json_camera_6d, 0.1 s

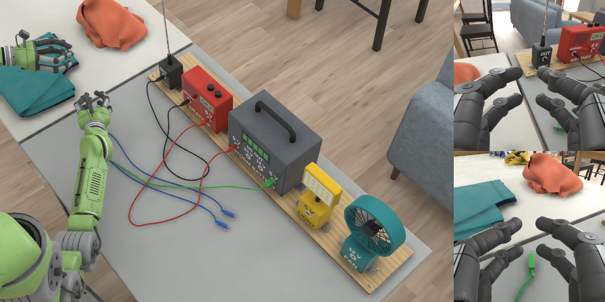R -417 -160 1623, -23 -62 75, 97 -20 13, 14, tips 18 -15 147, 18 15 147, -18 16 147, -18 -16 147. L -485 -294 1586, 91 -10 41, 33 77 -54, 15, tips 18 16 147, 18 -16 147, -18 -16 146, -18 16 147. Base. Camera 1331, 0 -57 -82
{"right": {"position": [-0.417, -0.160, 1.623], "rotation": [-0.065, -0.763, -0.643, 0.971, -0.196, 0.134], "gripper": 0.014, "thumb": [0.018, -0.015, 0.147], "index": [0.018, 0.015, 0.147], "middle": [-0.018, 0.016, 0.147], "ring": [-0.018, -0.016, 0.147]}, "left": {"position": [-0.485, -0.294, 1.586], "rotation": [0.261, -0.625, -0.736, 0.328, 0.774, -0.541], "gripper": 0.015, "thumb": [0.018, 0.016, 0.147], "index": [0.018, -0.016, 0.147], "middle": [-0.018, -0.016, 0.146], "ring": [-0.018, 0.016, 0.147]}, "base": [0.000, 0.000, 0.000]}

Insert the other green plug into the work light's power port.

{"right": {"position": [-0.415, -0.143, 1.647], "rotation": [-0.065, -0.764, -0.642, 0.972, -0.195, 0.134], "gripper": 0.015, "thumb": [0.018, -0.015, 0.147], "index": [0.018, 0.015, 0.147], "middle": [-0.018, 0.016, 0.147], "ring": [-0.018, -0.015, 0.147]}, "left": {"position": [-0.485, -0.294, 1.586], "rotation": [0.262, -0.623, -0.737, 0.328, 0.775, -0.539], "gripper": 0.015, "thumb": [0.018, 0.016, 0.147], "index": [0.018, -0.016, 0.146], "middle": [-0.018, -0.016, 0.146], "ring": [-0.018, 0.016, 0.147]}, "base": [0.000, 0.000, 0.000]}
